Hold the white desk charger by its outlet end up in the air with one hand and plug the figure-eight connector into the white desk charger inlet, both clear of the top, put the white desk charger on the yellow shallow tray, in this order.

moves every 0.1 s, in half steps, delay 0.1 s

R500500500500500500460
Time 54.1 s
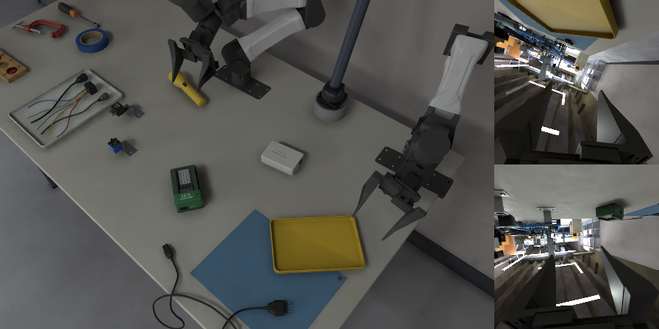C553 R449701470460541418591510460075 L558702358432533434573524436075

R500500482502496500460
R500498452506490499460
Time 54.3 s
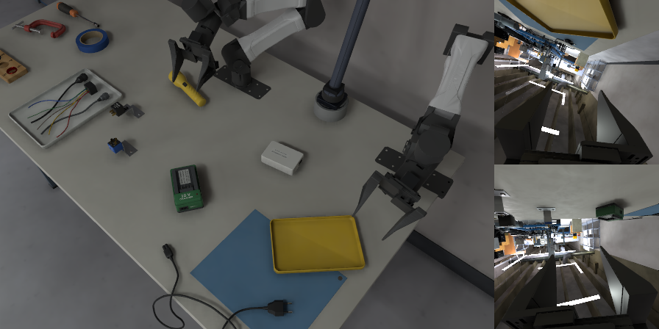C553 R449701470460541418591510460062 L558702358432533434573524436075

R500494415510484501480
R498488387512478503500
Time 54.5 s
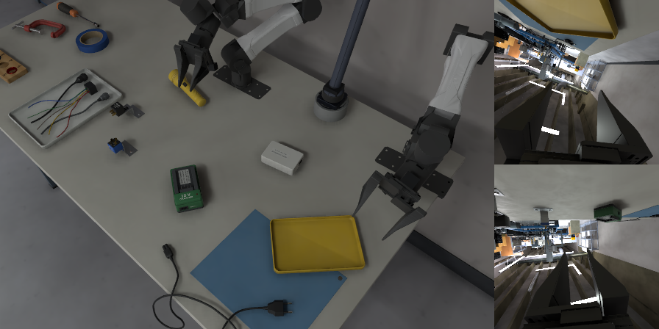C553 R449702465463544418593511464031 L558702358432533434573524436075

R494482370511476505500
R493482362511476505500
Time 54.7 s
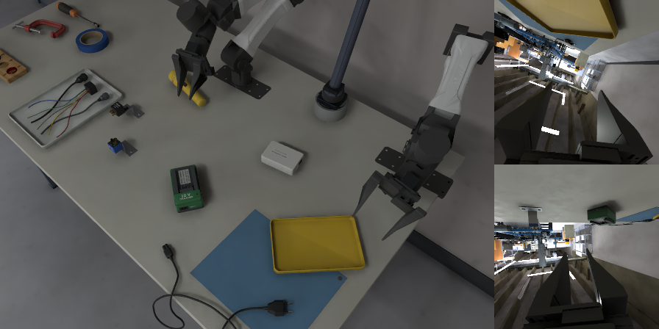C553 R449702456469547417595512471031 L558702358432533435573524436075

R495486360511476505500
R497492359513476505500
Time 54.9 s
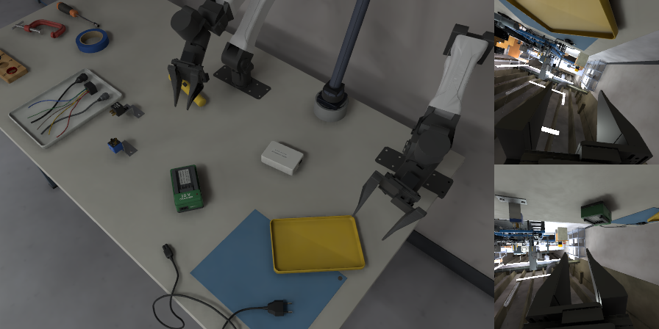C553 R449700445475550417597514479031 L558702358432533434573524436075

R497496357513476505500
R497496357513476506500
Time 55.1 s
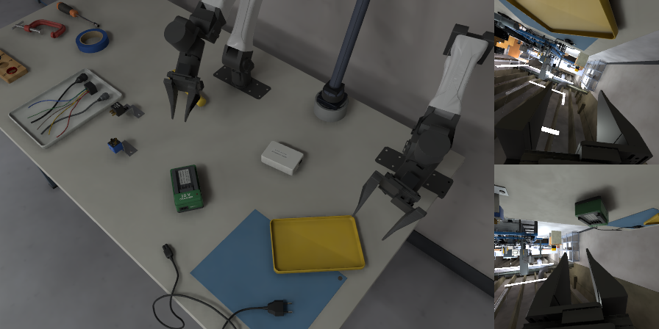C553 R449700434480553418598515487031 L558702358432533434573524436075

R497500357511474507500
R499502357511474507500
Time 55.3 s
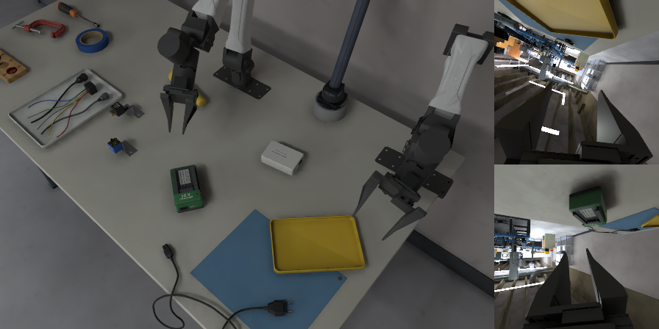C553 R448700422485557419598517494031 L558702358432533435573524436075

R499510359511474507500
R501516361513474506500
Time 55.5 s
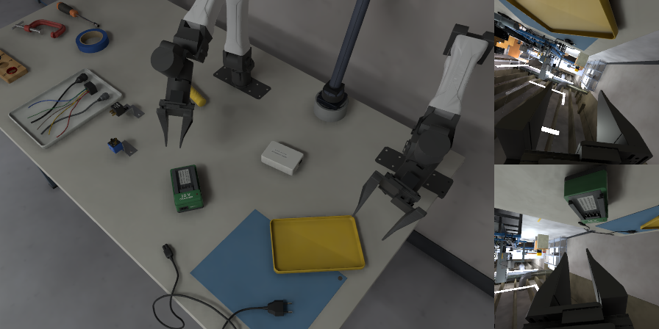C553 R448700410490558419598519502031 L558702358432533434573524436075

R501526363515474508500
R502534365515472508500
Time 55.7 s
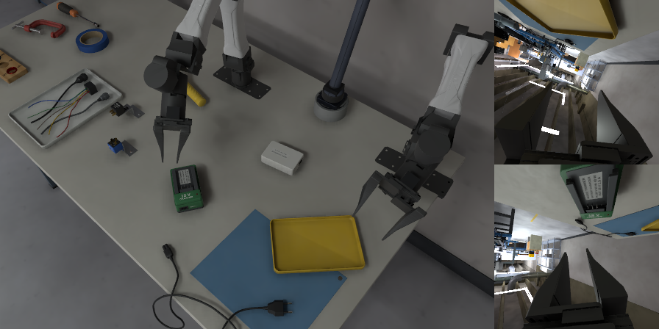C553 R447701399495561421597521509031 L558702358432533435573524436075

R504544367515470508500
R504554371515470506500
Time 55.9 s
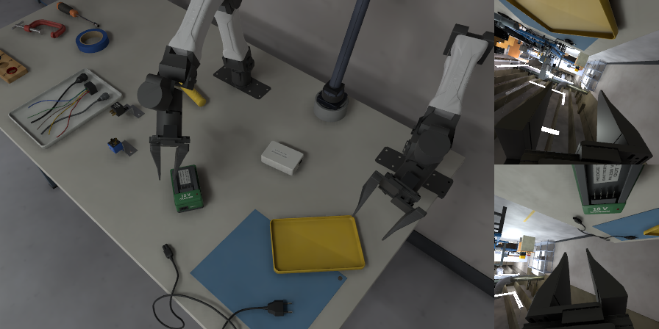C553 R447703387499564423596523517031 L558702358432533435573524436075

R506566380515470506500
R507576394515472508500
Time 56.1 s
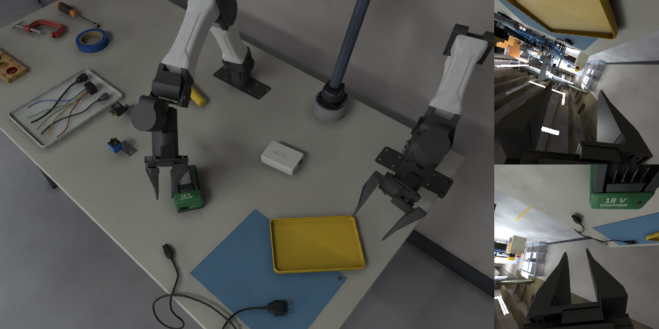C553 R446706379502566425594524524031 L558702358432533434573524436075

R508580416513474508500
R508576437513476506500
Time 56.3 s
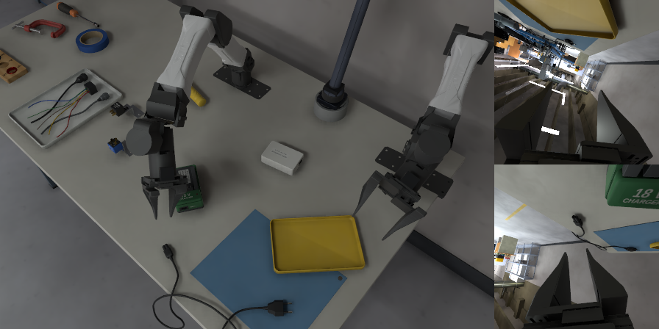C553 R446712368507569428591526534031 L558702358432533434573524436075

R507558459
R507536475506490501500
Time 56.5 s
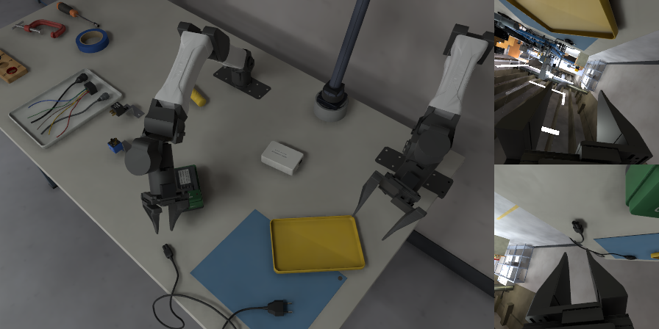C553 R446718363510572431588526540031 L558702358432533434573524436075

hold
hold
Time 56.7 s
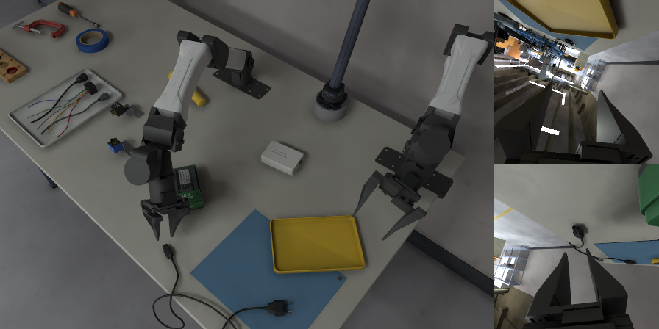C553 R446720361511573432587526542031 L558702358432533435573524436075

hold
R506512497
R502526498503492496500
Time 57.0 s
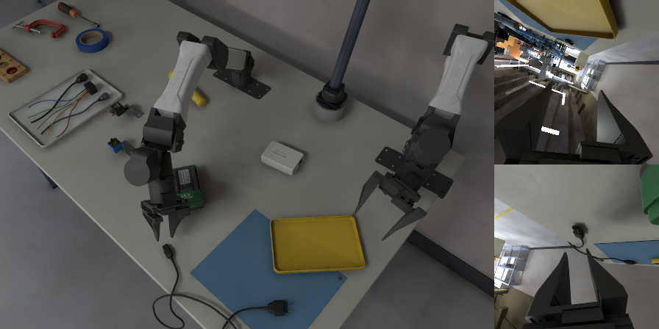C553 R446720361511573432587526542031 L558702358432533435573524436075

R498544498505490493500
R496558500507488491500
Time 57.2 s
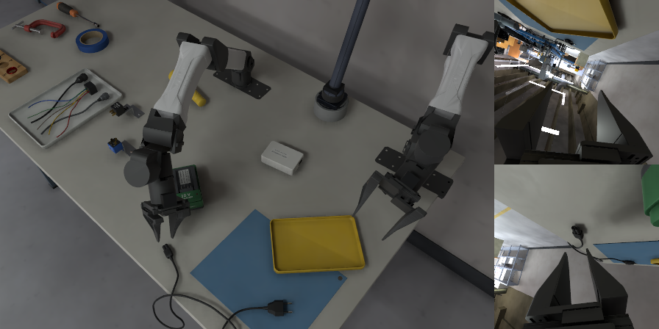C553 R446721361512573433586525543031 L558702358432533434573524436075

R489560505507490491495
R484550504
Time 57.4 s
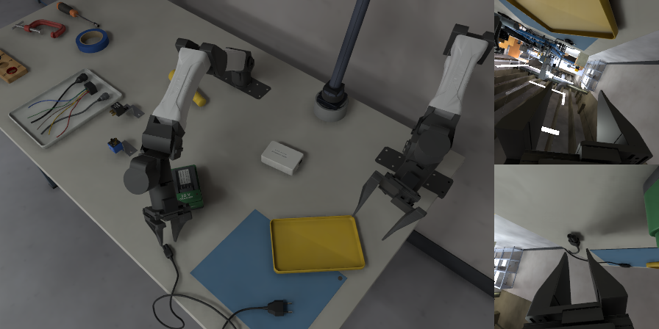C553 R446726361517574435585522547029 L558702358432533434573524436075

R488538501502498496496
R492528499
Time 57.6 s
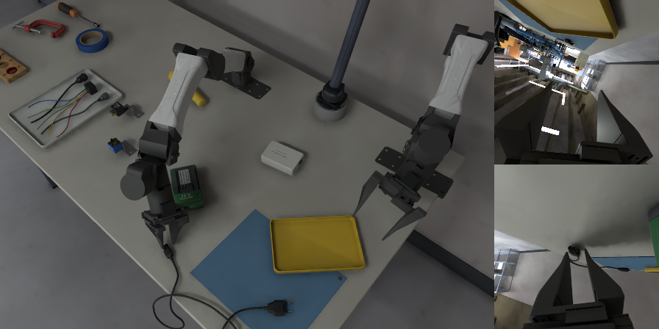C553 R445730361519574436585520548022 L558702358432533435573524436075

R496524498500498500500
hold
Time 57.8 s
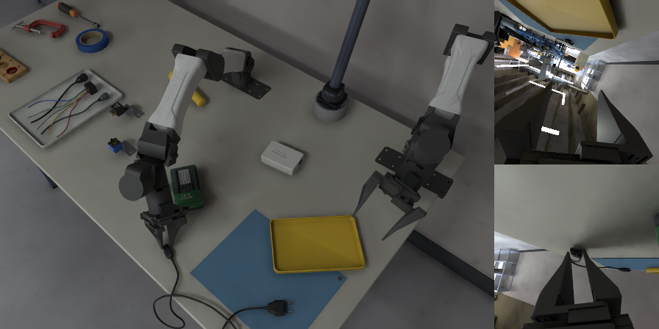C553 R445729361519573435585521548022 L558702358432533434573524436075

R498528504
hold
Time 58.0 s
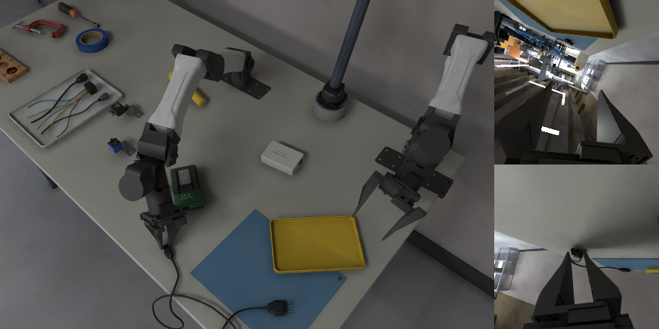C553 R445730361519574435585521548022 L558702358432533434573524436075

R498524504504500498478
hold
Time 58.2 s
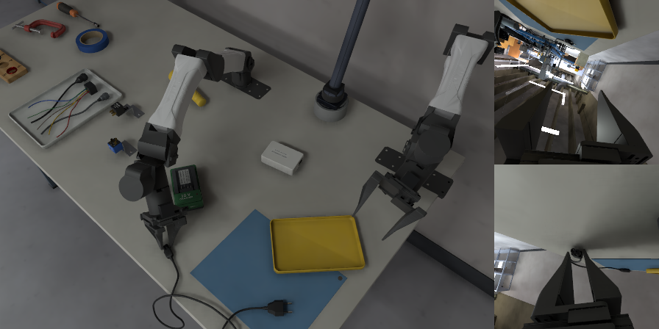C553 R445730361519574435585521548020 L558702358432533434573524436075

hold
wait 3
R499498506 L492494503490512497460
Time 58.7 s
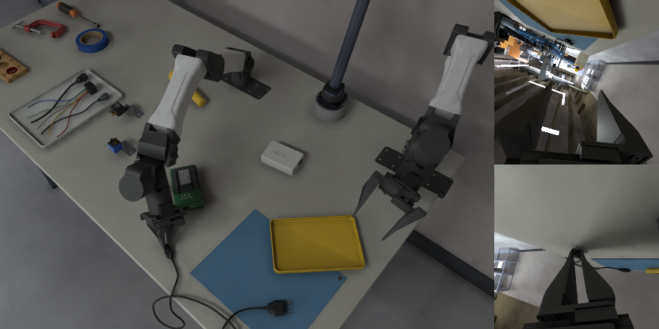C553 R445730361519574435585521548012 L558702358432533434573524436075

R503472510 L481486508479524492460
R510448515505502493500 L467478514466538488460
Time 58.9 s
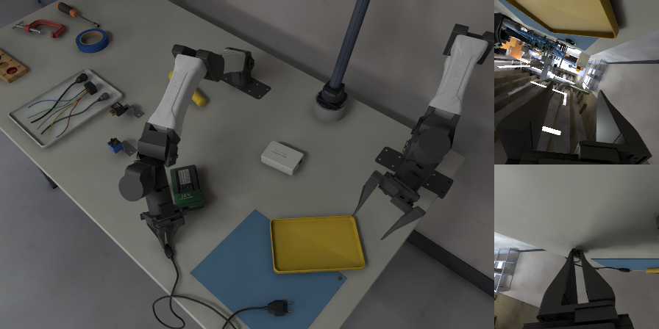C553 R445729361519574435585520549012 L558702359430532436571521433062

R516426518504504485500 L460472519458546485480
R527404523503508477500 L452468522450554486500
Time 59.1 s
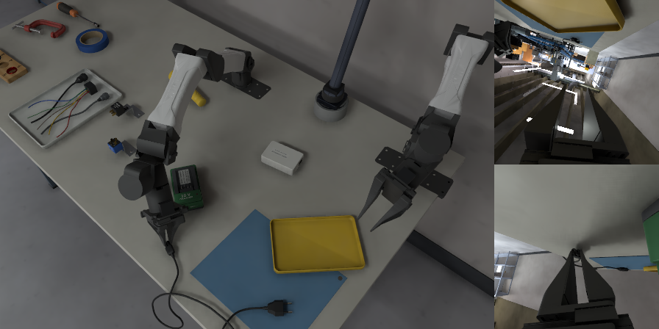C553 R446728363520576438586517549012 L555700360425529441564512424031

R538390528500512470500 L449466524446556486500
R544388533501514462500 L445464525442554489500
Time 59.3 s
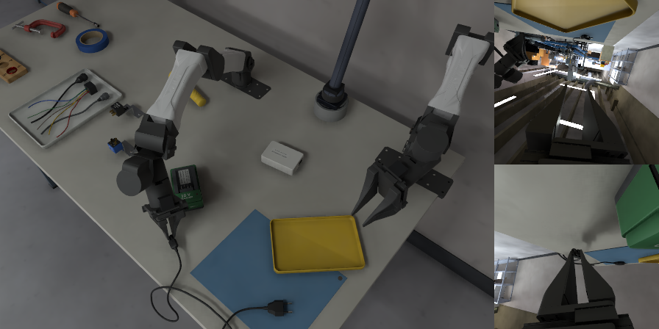C553 R448723365524576440588509547012 L551698362417524450551498414031

R549392536503516455500 L443464527440554491500
R554402544508518451500 L439462530439552495500
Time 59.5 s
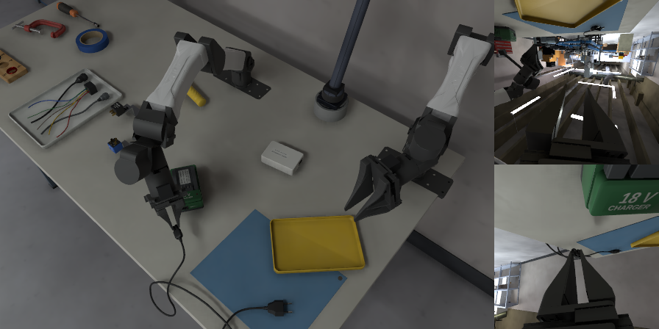C553 R452716368530574440590498543012 L547695364411520459537482409031

R556410550512518448500 L437464532437552498500
R557416554514518448500 L436464534438550502500
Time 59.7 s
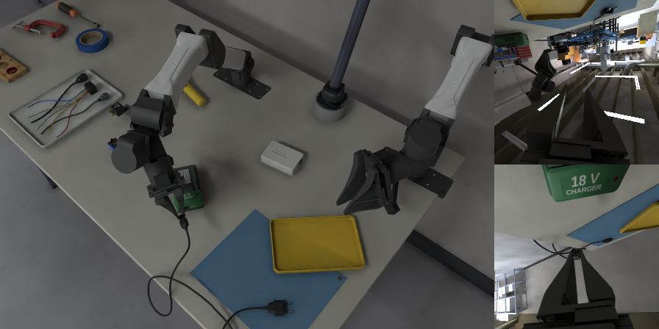C553 R457709371537571440591484538012 L542693367406515470523465409031

R560424559518518447500 L432468539436550504500
R560430561520518447500 L431470543436550508500
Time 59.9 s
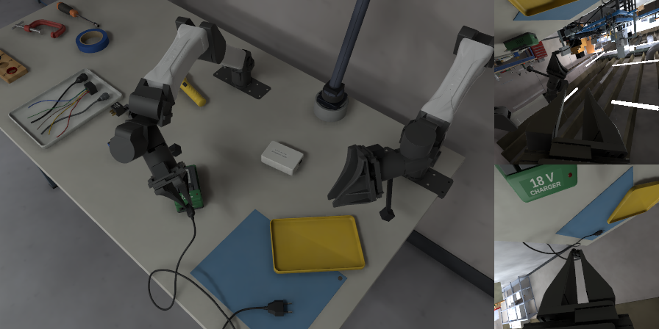C553 R462703375544567441590469532012 L537690369402511482510449414031

R560432563522516447500 L427472547437548510500
R560434565524516447500 L423474550437546514500
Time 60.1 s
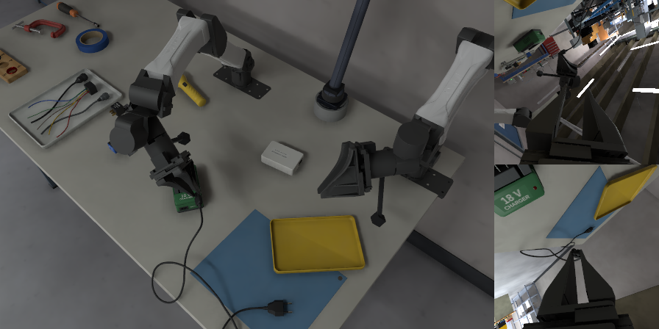C553 R467698380551563442585454525012 L531687373400506495500435424031

R559436567524514447500 L416476555437546516500
R559438569526514448500 L408474558436544520500
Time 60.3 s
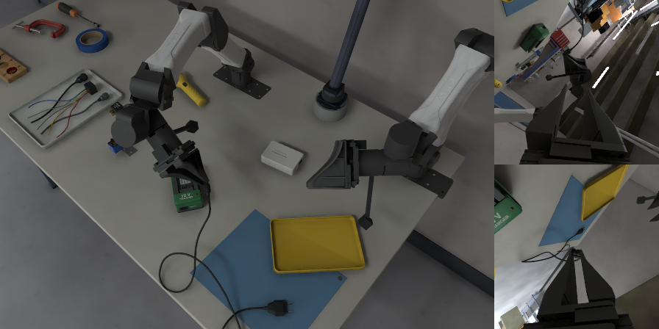C553 R472694385558559444578441518012 L525686377400503507493422437031

R559440569526514448500 L399472563436544524500
R557444568526512450500 L397474565441540525500
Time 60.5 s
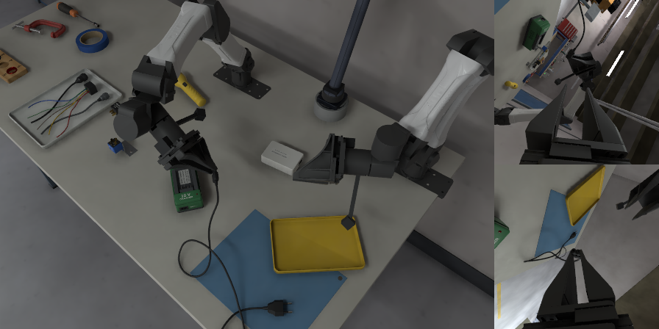C553 R476690390564554446569429510012 L518685382402500519491412453031

R552448564524510453500 L399482567449536526500
R547454559521508459500 L411488561459530523500
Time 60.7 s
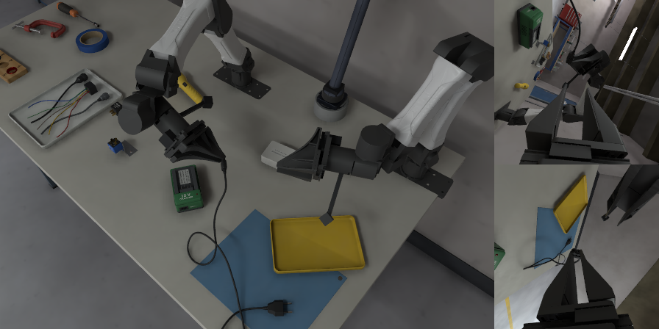C553 R481686396569549447559419501012 L509683387405497531493405469031

R538462550518508466500 L428494551468522518500
R524472535511506476500 L452496534479514511500
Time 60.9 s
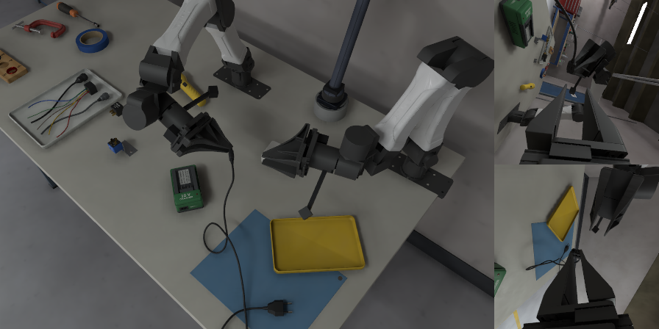C553 R485684400573545449549413494012 L502682392408495538497402480031

hold
hold
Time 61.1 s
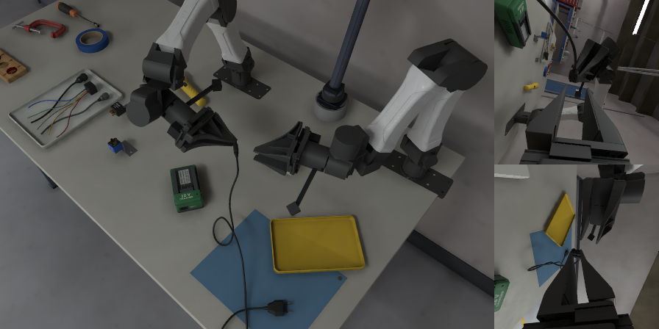C553 R487682402575543449544411490012 L499683395409495541499401485031

hold
R502486504
hold
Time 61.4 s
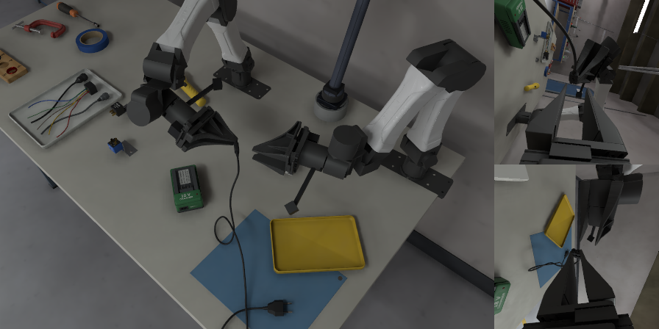C553 R487682403575542449543410489012 L499683395410495542499401486031

hold
L479500507503508508500
L465508510509516511500
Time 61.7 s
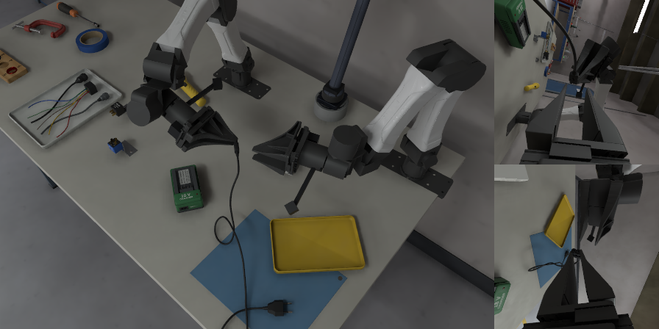C553 R487682403575542449543410489012 L498683395410495542499401486031

L455512514511518511500
L456510517509514509500
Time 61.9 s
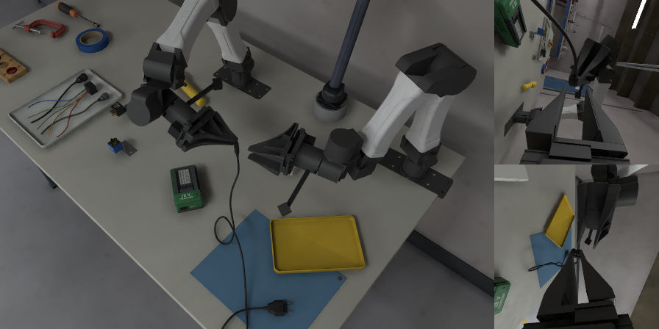C553 R487682403575542449543410489012 L495683396412490546502401483031

L458502521505510505500
L464498522
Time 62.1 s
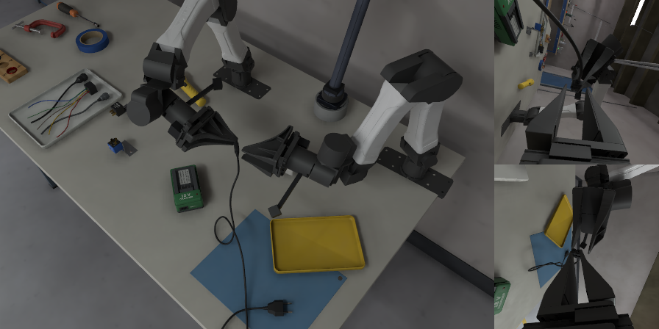C553 R487682403575542449543410489012 L492684397414487549503402480031

L474496515
hold
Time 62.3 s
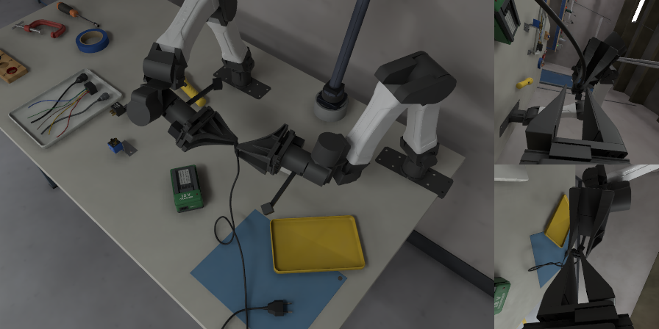C553 R487682403575542449543410489012 L489684399415487550503402480031

hold
hold
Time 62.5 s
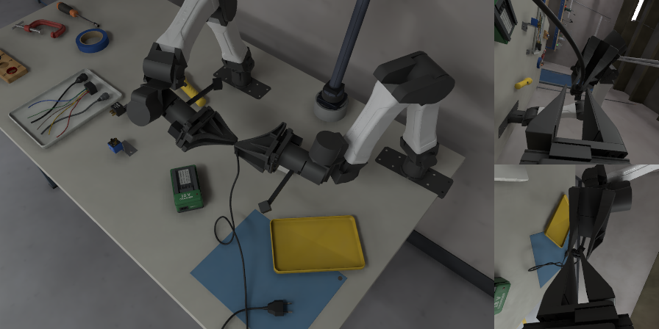C553 R487682403575542449543410489012 L489684400415486551504402480031

L494502501502500500469
hold
L494502501
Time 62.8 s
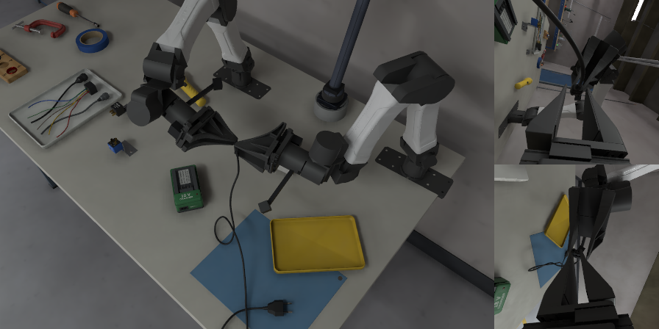C553 R487682403575542449543410489012 L489684400415486551504402480027

hold
hold
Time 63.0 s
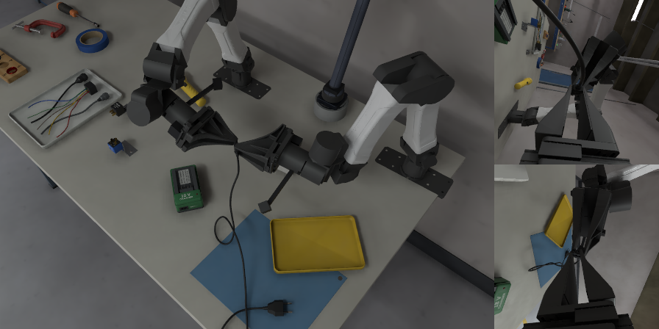C553 R487682403575542449543410489012 L489684400415486551504402480017

hold
R502486504496500498525
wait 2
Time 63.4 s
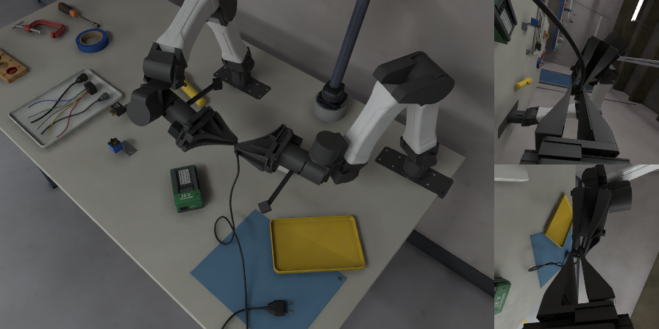C553 R488682403575542449543410489021 L489684400415486550504402480017

hold
hold
